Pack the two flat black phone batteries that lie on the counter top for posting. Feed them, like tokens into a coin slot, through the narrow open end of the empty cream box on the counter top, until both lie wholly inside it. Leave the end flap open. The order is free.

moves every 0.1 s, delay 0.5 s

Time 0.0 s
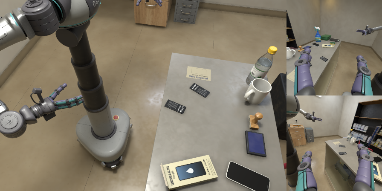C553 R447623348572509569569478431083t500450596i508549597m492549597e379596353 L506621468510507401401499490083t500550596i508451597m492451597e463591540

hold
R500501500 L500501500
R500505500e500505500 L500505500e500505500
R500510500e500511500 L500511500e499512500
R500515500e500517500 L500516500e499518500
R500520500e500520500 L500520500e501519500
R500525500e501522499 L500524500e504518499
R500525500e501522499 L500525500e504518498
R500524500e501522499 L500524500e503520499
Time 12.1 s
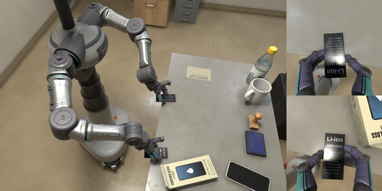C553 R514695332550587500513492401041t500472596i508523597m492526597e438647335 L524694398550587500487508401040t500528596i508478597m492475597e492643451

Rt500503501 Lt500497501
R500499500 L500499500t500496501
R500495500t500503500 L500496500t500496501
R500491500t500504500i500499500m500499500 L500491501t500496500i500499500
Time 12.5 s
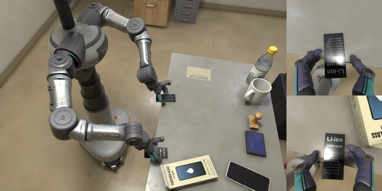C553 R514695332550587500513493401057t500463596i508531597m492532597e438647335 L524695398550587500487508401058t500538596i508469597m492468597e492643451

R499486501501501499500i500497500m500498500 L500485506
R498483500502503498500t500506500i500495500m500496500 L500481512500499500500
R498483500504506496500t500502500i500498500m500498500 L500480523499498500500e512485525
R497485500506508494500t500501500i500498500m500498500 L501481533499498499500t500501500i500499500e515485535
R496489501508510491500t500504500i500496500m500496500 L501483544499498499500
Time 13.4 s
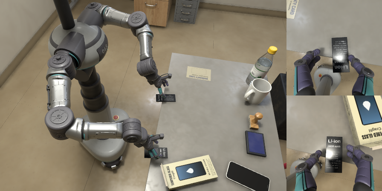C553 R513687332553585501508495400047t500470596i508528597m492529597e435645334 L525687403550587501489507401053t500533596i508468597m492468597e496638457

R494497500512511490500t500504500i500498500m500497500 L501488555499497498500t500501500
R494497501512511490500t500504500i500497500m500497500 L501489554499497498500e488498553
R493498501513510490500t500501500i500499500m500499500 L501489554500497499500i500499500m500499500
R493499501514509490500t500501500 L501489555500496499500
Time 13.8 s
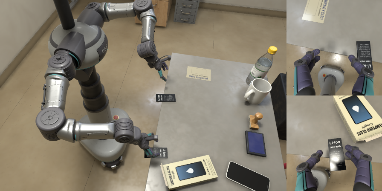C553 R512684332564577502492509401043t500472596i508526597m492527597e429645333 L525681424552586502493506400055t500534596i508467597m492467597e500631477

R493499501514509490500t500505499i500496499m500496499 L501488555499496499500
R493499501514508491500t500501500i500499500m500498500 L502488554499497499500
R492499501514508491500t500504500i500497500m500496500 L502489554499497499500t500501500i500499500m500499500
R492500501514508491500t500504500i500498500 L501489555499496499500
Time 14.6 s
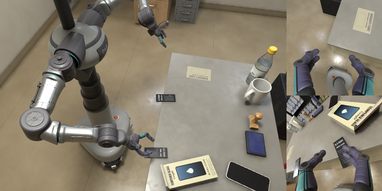C553 R506682332584554505473551418031t500478596i508520596m492521596e416646334 L526671471555584504503504400057t500534596i508466597m492466597e486629522

R491501500515506490500t500501500 L501488554500497499500
R491502500516506491500t500505499i500497499m500496499 L501490548500497499500
R491502500516505491500t500501500i500499500m500499500 L501492541499497499500
R491502499516504491500t500502500i500498500m500498500 L501494530
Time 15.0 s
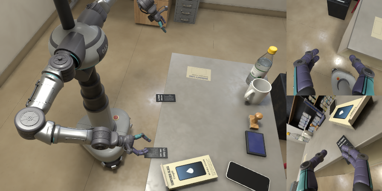C553 R503682333591541505472571435028t500480596i508519596m492520597e412646334 L527666495556582506507502400058t500535596i508466597m492466597e469636536

R490503499516504491500t500498501i500500501m500500501 L501496518500499499500
R490503500516504491500 L501498508
R491504500516503491500 L500499503
R492510500514502492500
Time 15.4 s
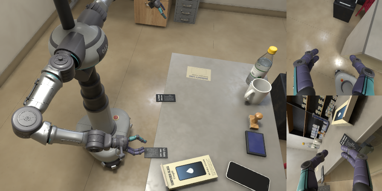C553 R499682333596526504478587456023t500483596i508518596m492518596e409646335 L527661517557582508512501401059t500536596i508465597m492465597e458644542

R494516500512502493500
R497522499508502495500
R499525499505501497500
R500522499
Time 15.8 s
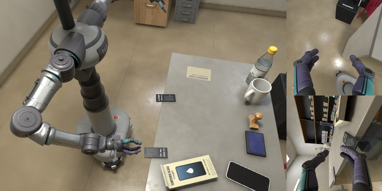C553 R495683332599512502489597480022t500484596i508517597m492516597e407646335 L527660526558581508514500401060t500536596i508465597m492465597e455646542

R501516500501500499500
R501509500
hold
hold
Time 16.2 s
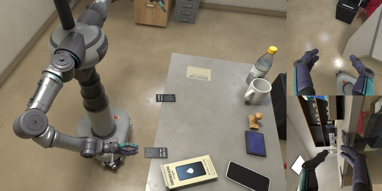C553 R493689332600502500498600497022t500483596i508517597m492516597e412648334 L527659527558581508514500401060t500536596i508465597m492465597e455647542

hold
R503500500t500501500i500498500m500499500
R506500500t500502500m500498500
R510500500t500504499i500497499m500497499
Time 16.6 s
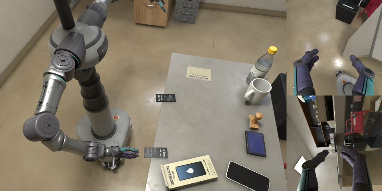C553 R493697332600500500500600500022t500483596i508517597m492516597e418651334 L527659526558581508514500401060t500536596i508465597m492465597e455647542

R514500500t500509497i500493498m500493498
R517500500t500502500i500499500m500498500
R516499499t500506498i500495499m500495499
R512499499500501500500t500496502i500502501m500502501
R508500500t500497501
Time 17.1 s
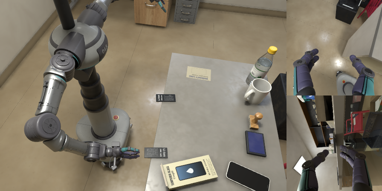C553 R494697332600500500500600500020t500484596i508515597m492515597e420651334 L527659526558581508514500401060t500536596i508465597m492465597e455647542

hold
hold
Rt500501500i500499500m500498500
Rt500505500i500495500m500495500
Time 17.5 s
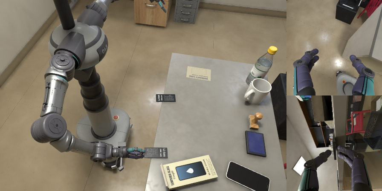C553 R501697332600500500500600500011t500489595i508512596m492511596e424653334 L527659526558581508514500401060t500536596i508465597m492465597e455647542

hold
Rt500505500i500495500m500495500
Rt500505500i500495500m500495500
Rt500505500i500495500m500495500
Rt500503500i500495500m500498500
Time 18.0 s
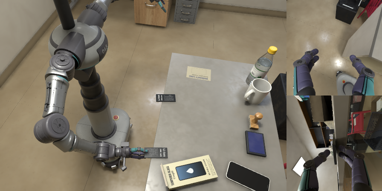C553 R503697332600500499500600500015t500487596i508513597m492513597e426653334 L527659526558581508514500401060t500536596i508465597m492465597e455647542

Rt500504498i500496498m500496498
Rt500511493i500491495m500490495
Rt500518489i500487492m500486492
Rt500518488i500486492m500485492
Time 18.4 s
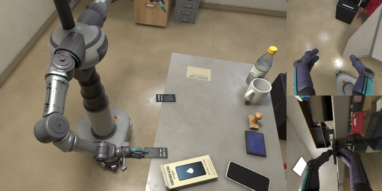C553 R503697332600500499500600500004t500492596i508508597m492507597e426653334 L527659526558581508514500401060t500536596i508465597m492465597e455647542

R501498500t500517489
R502495500i500487493
R503488499500500501500
R504482497t500517490
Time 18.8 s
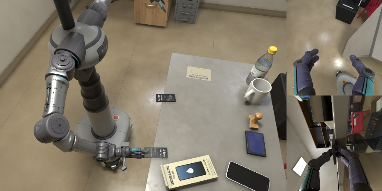C553 R503697332600500499500600500001t500494596i508506597m492506597e426653334 L527659526558581508514500401060t500536596i508465597m492465597e455647542

R501477492500499502500
R497476486500498504500
R489482477500498506500
R482490469499498508500
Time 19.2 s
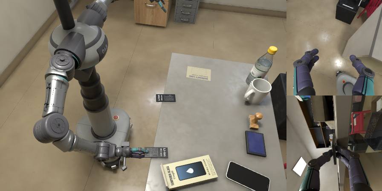C553 R503696332600500499500600500000t500495595i508506596m492505596e426653334 L527659526558581508514500401060t500536596i508465597m492465597e455647542

R479500463499498510500
R480506461500497511500
R486506466500496511500
R492504475500497511500
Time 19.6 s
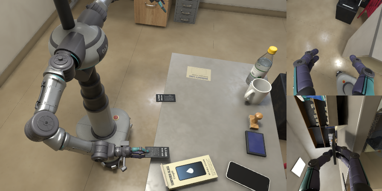C553 R503686327600505501495600500000t500494595i508506596m492505596e419649333 L527659526558581508514500401060t500536596i508465597m492465597e455647542

R498500485500498509500
R502496492500498506500
R502496496500499503500
hold
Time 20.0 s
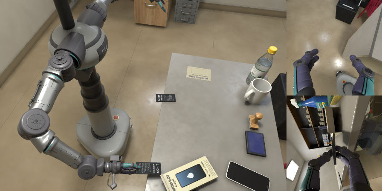C553 R496686313598517504483598498000t500495595i508506596m492505596e413648334 L527659526558581508514500401060t500536596i508465597m492465597e455647542

hold
hold
R500500498
R501500494
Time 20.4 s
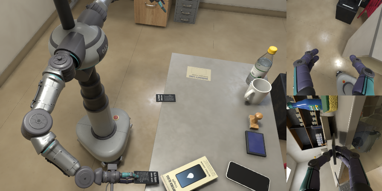C553 R494687305595531508469595497000t500495595i508506596m492505596e416648334 L527659526558581508514500401060t500536596i508465597m492465597e455647542

R503501490
R505502488
R509503491
R513503495
